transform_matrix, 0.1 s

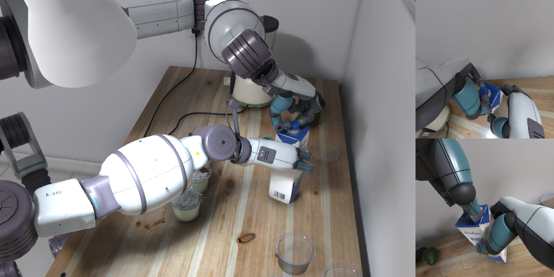R 545 639 150, -33 74 -58, 91 41 0, 62, tips 22 16 153, 30 98 155, 6 98 155. L 540 647 232, 1 9 -100, -20 -97 -9, 11, tips 25 -36 133, 26 -77 135, 9 -56 78. Camera 1114 0 815, -67 45 -60, 56 83 0
right matrix: -0.235 0.914 -0.331 0.545 0.532 0.406 0.743 0.639 0.814 -0.001 -0.582 0.150; gripper: 0.062; thumb: 0.022 0.016 0.153; index: 0.030 0.098 0.155; middle: 0.006 0.098 0.155
left matrix: 0.979 -0.204 0.008 0.540 -0.204 -0.975 0.088 0.647 -0.010 -0.088 -0.996 0.232; gripper: 0.011; thumb: 0.025 -0.036 0.133; index: 0.026 -0.077 0.135; middle: 0.009 -0.056 0.078

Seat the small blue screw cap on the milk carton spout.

right matrix: -0.235 0.914 -0.331 0.545 0.532 0.406 0.743 0.639 0.813 -0.001 -0.582 0.150; gripper: 0.047; thumb: 0.023 0.030 0.152; index: 0.030 0.088 0.154; middle: 0.006 0.092 0.154
left matrix: 0.979 -0.205 -0.007 0.541 -0.205 -0.979 0.003 0.646 -0.007 -0.002 -1.000 0.228; gripper: 0.000; thumb: 0.026 -0.043 0.131; index: 0.027 -0.070 0.131
